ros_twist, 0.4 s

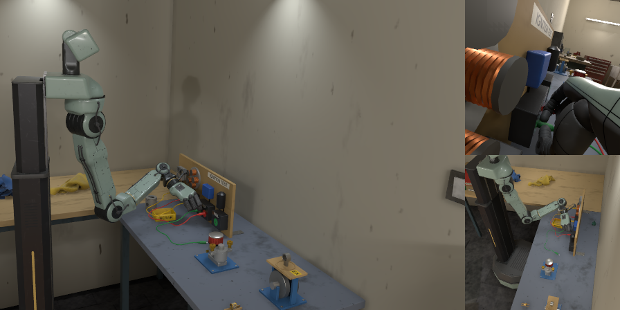R 582 102 54, 47 -17 -87, 15 -95 27, 0, tips 18 44 128, 25 67 133, 8 54 76, -13 52 67. Base. Camera 2 -1784 830, 35 90 -24, 94 -35 7

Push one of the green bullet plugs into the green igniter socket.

twist: {linear: {x: -0.009, y: -0.003, z: 0.002}, angular: {x: 0.00, y: 0.00, z: 0.00}}
gripper: {position: 0.000}
thumb: {thumb_x: 0.000, thumb_y: 0.000, thumb_z: 0.000}
index: {index_x: 0.000, index_y: 0.000, index_z: 0.000}
middle: {middle_x: 0.000, middle_y: 0.000, middle_z: 0.000}
ring: {ring_x: 0.000, ring_y: 0.000, ring_z: 0.000}
cmd_vel: {linear: {x: 0.000, y: 0.000}, angular: {z: 0.000}}
